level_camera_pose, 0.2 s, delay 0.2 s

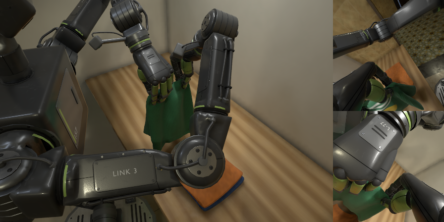R 29 398 559, 0 100 1, -63 -1 78, 2, tips 20 33 125, 21 51 126, 3 49 125, -13 47 122, -27 49 110. L -51 394 477, 2 100 1, -63 1 77, 3, tips 10 -33 125, 21 -50 125, 6 -52 126, -13 -49 122, -27 -49 109. Base. Camera 661, -3 68 73, 100 5 0
R507599390500600501437499578002t500500500i500500500m500500500r500500500l500500500 L487599369502600501437501577003t500500500i500500500m500500500r500500500l500500500 B500500500

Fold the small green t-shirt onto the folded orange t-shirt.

R508605388500600501437499578000t499534485i497480491m501494497 L488604368502600501437501577000t508466486i497518492m499510494r500502499
